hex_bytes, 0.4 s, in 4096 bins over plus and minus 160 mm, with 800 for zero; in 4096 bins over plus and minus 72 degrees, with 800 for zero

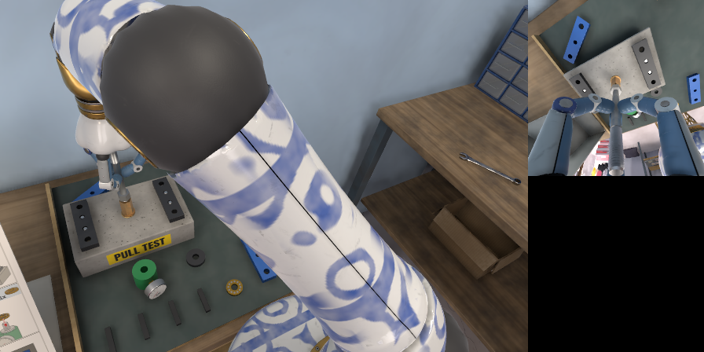R -200 496 437, 1 100 -1, 88 -1 -48, 6, tips 0 -11 132, 9 6 132, -10 5 132. Base. Camera 1453, 8 73 68, 99 -11 0

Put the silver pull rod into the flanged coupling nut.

8077F680F80280073CF728007928408BB85388C77C859869800800800
